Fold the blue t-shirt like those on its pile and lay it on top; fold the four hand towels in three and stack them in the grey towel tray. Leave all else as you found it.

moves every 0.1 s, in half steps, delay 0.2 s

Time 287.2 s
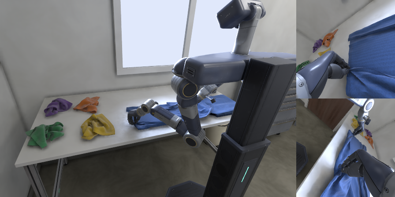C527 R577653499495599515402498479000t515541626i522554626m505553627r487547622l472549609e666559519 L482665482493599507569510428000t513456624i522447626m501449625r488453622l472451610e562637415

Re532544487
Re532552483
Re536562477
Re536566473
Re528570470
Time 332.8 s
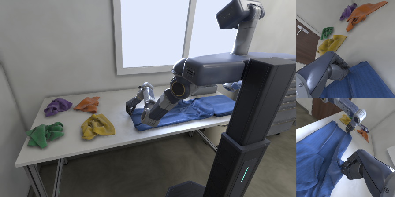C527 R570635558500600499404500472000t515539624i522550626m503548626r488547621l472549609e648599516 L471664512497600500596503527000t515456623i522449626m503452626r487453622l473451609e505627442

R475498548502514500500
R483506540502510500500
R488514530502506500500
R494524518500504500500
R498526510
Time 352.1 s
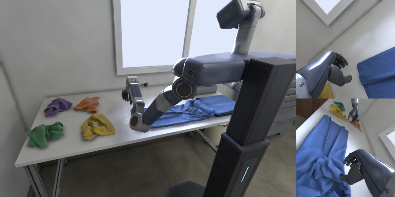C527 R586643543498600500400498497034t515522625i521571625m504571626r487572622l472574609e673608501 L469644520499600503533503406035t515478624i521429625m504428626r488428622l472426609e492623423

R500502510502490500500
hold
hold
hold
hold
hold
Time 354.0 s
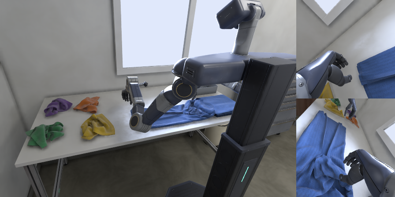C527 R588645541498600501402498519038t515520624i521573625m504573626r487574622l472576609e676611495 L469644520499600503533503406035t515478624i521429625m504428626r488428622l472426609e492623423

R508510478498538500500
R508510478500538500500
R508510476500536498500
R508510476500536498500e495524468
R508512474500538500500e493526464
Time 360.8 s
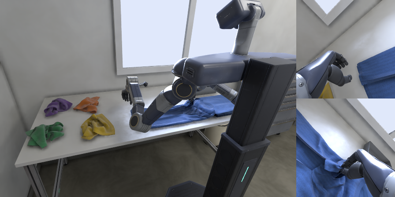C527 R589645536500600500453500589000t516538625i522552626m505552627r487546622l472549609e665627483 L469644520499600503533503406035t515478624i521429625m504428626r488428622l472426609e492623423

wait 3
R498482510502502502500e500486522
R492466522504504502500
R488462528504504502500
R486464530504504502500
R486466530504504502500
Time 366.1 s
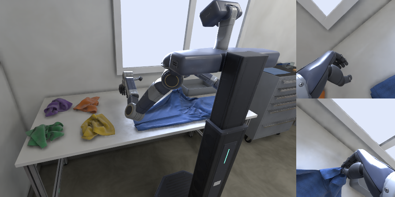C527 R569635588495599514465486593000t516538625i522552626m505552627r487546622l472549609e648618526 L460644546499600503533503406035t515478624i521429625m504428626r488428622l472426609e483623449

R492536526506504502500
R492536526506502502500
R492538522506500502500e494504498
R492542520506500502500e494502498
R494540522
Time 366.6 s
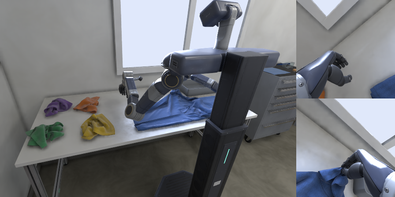C527 R566646596493598519468480592000t516538625i522552626m505552627r487546622l472549609e646620524 L460644546499600503533503406035t515478624i521429625m504428626r488428622l472426609e483623449

R496540518504500502500
R496536516
R496530510504500502500
R498522506
R500512502
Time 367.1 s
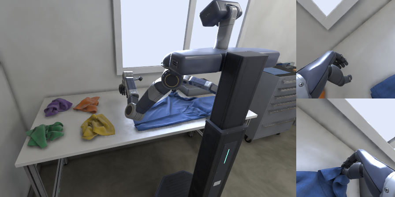C527 R564657601492597522468476592000t516538625i522552626m505552627r487546622l472549609e643622523 L460644546499600503533503406035t515478624i521429625m504428626r488428622l472426609e483623449

hold
hold
hold
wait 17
R502506500498500500500
R502516504494500498500
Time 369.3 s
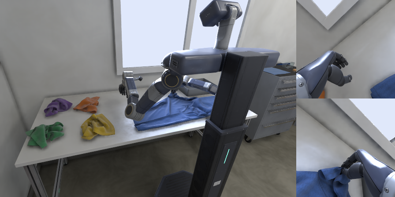C527 R564659602492597523468475591000t516538625i522552626m505552627r487546622l472549609e643622522 L460644546499600503533503406035t515478624i521429625m504428626r488428622l472426609e483623449

R500518506494500498500
R500516504494500498500
R502510502
hold
R502500498
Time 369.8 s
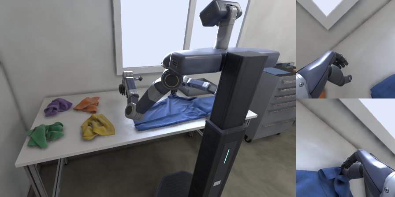C527 R564663603493598519468480593000t516538625i522552626m505552627r487546622l472549609e641621524 L460644546499600503533503406035t515478624i521429625m504428626r488428622l472426609e483623449

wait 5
Rt505545474i496473486r500501500
Rt503532484i498483492m500492494r500507501l499506501
Rt500505496i499505499m499508497r499516501l498513501
Rt500485500i501518499m500515499r499522500l500521500
Rt501481500i503519500m500518499r501516500l501515500
Rt500480501i502516499m500514500r501509499l501509499
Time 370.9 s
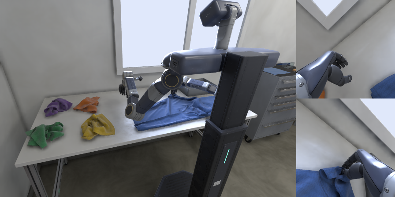C527 R564664603493598519468480593003t515539623i519556626m504558625r487558623l471559610e641621524 L460644546499600503533503406035t515478624i521429625m504428626r488428622l472426609e483623449

Rt500492500i500506500m500506500r501505499l501506499
Rt500499500i500501500m500501500
Ri500499500m500499500
R500498500i500499500
R500498504
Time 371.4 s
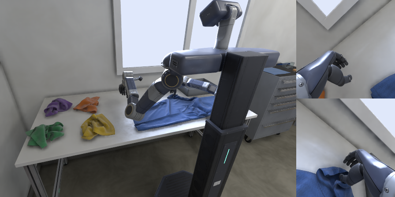C527 R564663603493598519468480593038t515520624i521573626m504573625r488573621l472574609e641621524 L460644546499600503533503406035t515478624i521429625m504428626r488428622l472426609e483623449

R500498506
R498498504
R498496504
R500494504
R502494502
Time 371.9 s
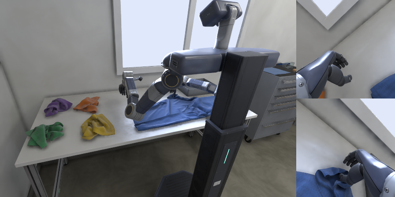C527 R563663604493598518468480593037t515521624i521573625m504572625r488573621l472575609e640620525 L460644546499600503533503406035t515478624i521429625m504428626r488428622l472426609e483623449

hold
hold
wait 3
R500488502498496500500
R500474504498492498500
R500462506496490498500e508474526
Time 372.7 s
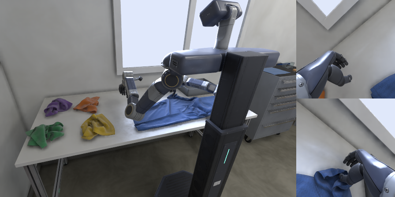C527 R563663605493598518467481592037t515521624i521573625m504572625r488573621l472575609e640619526 L460644546499600503533503406035t515478624i521429625m504428626r488428622l472426609e483623449

R500456506494486498500
R500460504494478496500
R500468502494470496500
R502474502496466496500
R504476502496466498500
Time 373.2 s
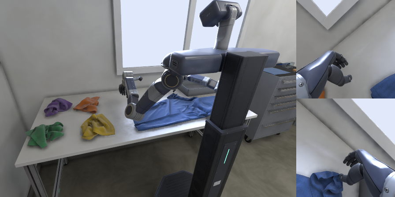C527 R562653606494599513453486587037t515521624i521573625m504572625r488573621l472575609e643612532 L460644546499600503533503406035t515478624i521429625m504428626r488428622l472426609e483623449

R502478500496464498500
R502480500496464496500
R504484502496464496500
R502486500496464498500e494472518
R502488500498466498500
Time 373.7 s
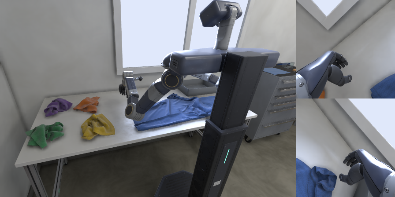C527 R563647607494600507426491567037t515521624i521573625m504572625r488573621l472575609e645605537 L460644546499600503533503406035t515478624i521429625m504428626r488428622l472426609e483623449

R502492500498470498500
R502496498498476498500
R504496498498482498500
hold
R502498498500498500500
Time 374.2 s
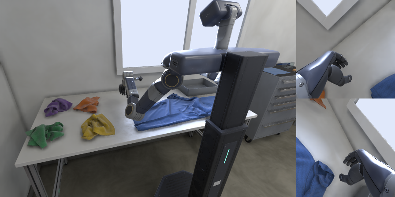C527 R563645607495600503411494544037t515521624i521573625m504572625r488573621l472575609e643601540 L460644546499600503533503406035t515478624i521429625m504428626r488428622l472426609e483623449

hold
hold
R500500494500506500500
R500500488500514500500
R500500480500522500500
R500500476500528500500
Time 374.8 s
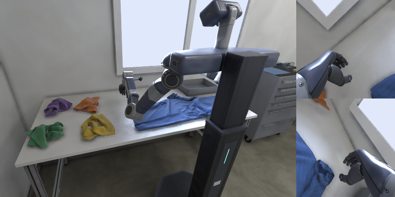C527 R563645607495600502411495545037t515521624i521573625m504572625r488573621l472575609e644601539 L460644546499600503533503406035t515478624i521429625m504428626r488428622l472426609e483623449

R500502474500534500500e518510490
R498504470500536500500
R498504470500536500500
R498504470500536500500
R497506468500536500500
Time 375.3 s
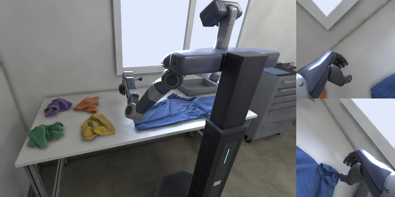C527 R563646600496600504428495569037t515521624i521573625m504572625r488573621l472575609e648606536 L460644546499600503533503406035t515478624i521429625m504428626r488428622l472426609e483623449

R497506468500536500500
R497506468500538500500e486514494
R497508468500538500500
R497510468500536500500
R495512466498536500500
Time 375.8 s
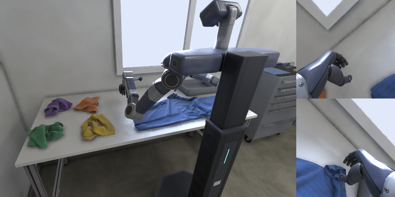C527 R562648592498600505456495590037t515521624i521573625m504572625r488573621l472575609e646611533 L460644546499600503533503406035t515478624i521429625m504428626r488428622l472426609e483623449

R495514462498536500500
R497518458500536498500
R497522458500536498500
R497526460500536500500e468514493
R498530470500536500500
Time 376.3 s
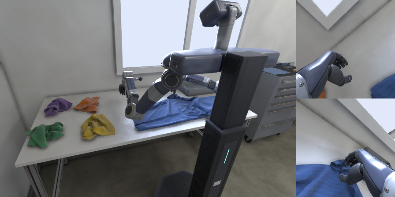C527 R561652582500600505489495599037t515521624i521573625m504572625r488573621l472575609e638617529 L460644546499600503533503406035t515478624i521429625m504428626r488428622l472426609e483623449

R500532480500534500500
R500534490500522500500
R502536496
R502532498
R502524498
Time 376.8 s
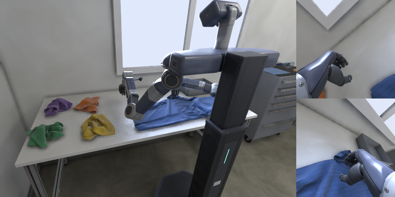C527 R560661576501600505516495599037t515521624i521573625m504572625r488573621l472575609e632620526 L460644546499600503533503406035t515478624i521429625m504428626r488428622l472426609e483623449

R502514498
hold
hold
hold
R502498502t500492500i500508500m500509500r500509500l501506500
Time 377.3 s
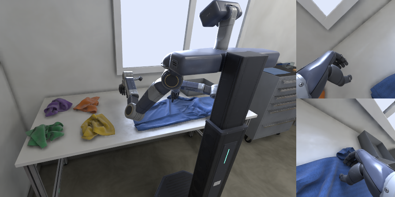C527 R560666576501600505516495599037t515521624i521573625m504572625r488573621l472575609e632621525 L460644546499600503533503406035t515478624i521429625m504428626r488428622l472426609e483623449

R502498506t500483500i500517500m500517500r500515500l500514500
R502498508t500477500i500523500m500522500r500522500l500519498
R504498508t500475499i500521500m500525500r500524500l500520494
R504498508t500483498i500514499r500516500
R504498508i500508498r500509500l499508496
R502498506
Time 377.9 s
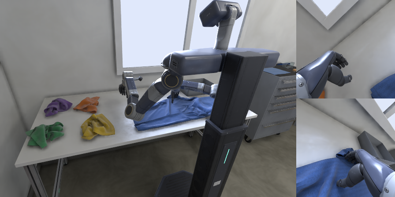C527 R560666578501600505516495599094t515492624i521601626m504601626r488601622l473599605e632621526 L460644546499600503533503406035t515478624i521429625m504428626r488428622l472426609e483623449

R502498506t500499500
R504498508l500501499
R504498508
R504498508
R502498506e500492508
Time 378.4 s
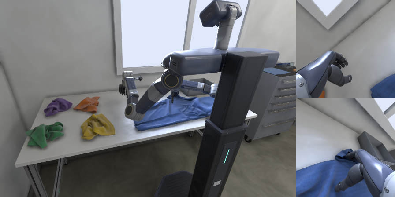C527 R561666581501600505516495599096t515488623i521603625m504606626r488606622l472603603e632620527 L460644546499600503533503406035t515478624i521429625m504428626r488428622l472426609e483623449

R502498506
R504498508
R504498508
R504498506
R502500506
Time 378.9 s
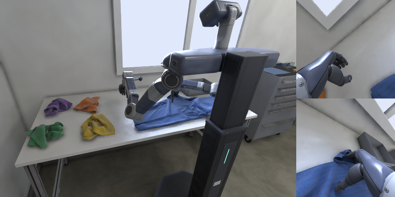C527 R561665583501600505516495599096t515488623i521603625m504606626r488606622l473601604e632619528 L460644546499600503533503406035t515478624i521429625m504428626r488428622l472426609e483623449

R502500506
R502498504
hold
hold
hold
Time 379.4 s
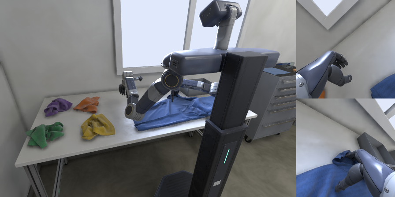C527 R561666585501600505516495599096t515488623i521603625m504606626r488606622l473601604e631618528 L460644546499600503533503406035t515478624i521429625m504428626r488428622l472426609e483623449

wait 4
R504496506496500500500
R504494512490500502500
R506494520488500502500
R506494526488500502500
R509494532492500502500
R509496536
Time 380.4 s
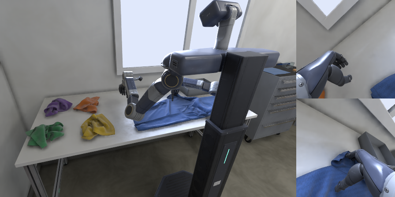C527 R562665588500600498516502599096t515488623i521603625m504606626r488606622l473601604e630616531 L460644546499600503533503406035t515478624i521429625m504428626r488428622l472426609e483623449

R509496538
R509498534
R509496532
R506496530
R502494524
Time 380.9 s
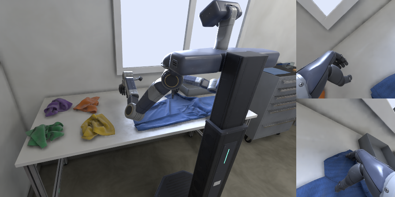C527 R564664598499600495516505599096t515488623i521603625m504606626r488606622l473601604e628612534 L460644546499600503533503406035t515478624i521429625m504428626r488428622l472426609e483623449

R498490518502500500500e490482512
R496478514504500500500
R498466512504500500500
R498466508504494500500
R498472506504490500500
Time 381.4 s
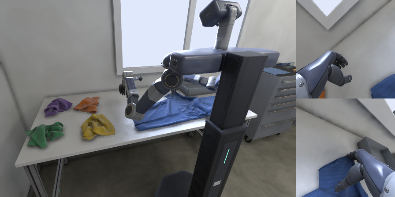C527 R563660604500600497516503599096t515488623i521603625m504606626r488606622l473601604e627608537 L460644546499600503533503406035t515478624i521429625m504428626r488428622l472426609e483623449

R500482504
R502494500500498500500
hold
hold
R500490502502486500500t500504501i500497500m500496500r500496499l500495502
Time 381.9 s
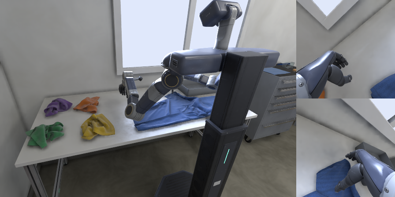C527 R563656605500600498511502599096t515488623i521603625m504606626r488606622l473601604e627607537 L460644546499600503533503406035t515478624i521429625m504428626r488428622l472426609e483623449

R498480506502474502500t500511501i500489500m500488499r500489499l500489505
R498478506502470502500t500513501m500489500r500489500l500488504
R498480506502468500500t500513500i500493499m500488500r500488500l499487502
R496480506502468500500t500512500i500491499m500488500r500488500l500488500
R496482506502470502500t500512500i500489500m500488500r500488500l500490500e518488508
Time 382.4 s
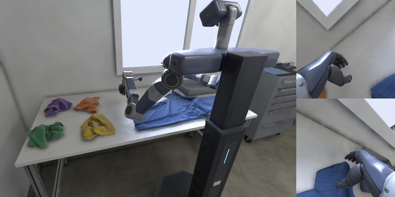C527 R562652607500600500493500600078t515500624i521592626m504595625r488595622l473588609e632607538 L460644546499600503533503406035t515478624i521429625m504428626r488428622l472426609e483623449

R496484504502470502500t500512500i500489500m500488500r500488500l500496500
R496484504502468502500t500511500i500488500m500488500r500488500l500497500
R494486502502468500500t500503500i500497500m500499500r500495500l500501500
R496488502502470500500t501517497i500490499m500496499r500496500l500499500
R496492502502472502500t500503500i500497500m500497500
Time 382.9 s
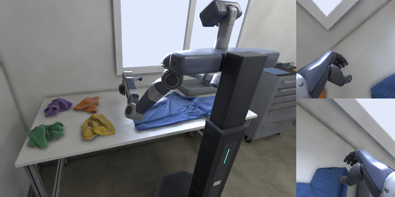C527 R560648609499600501463499593042t515518624i521575626m504575625r488575622l473576609e636605539 L460644546499600503533503406035t515478624i521429625m504428626r488428622l472426609e483623449

R496494502502474502500t501513497i500491498m500493499
R496494500502480500500t499495501i500502500m500498500
R498496498502486500500
R500498498500492502500
hold
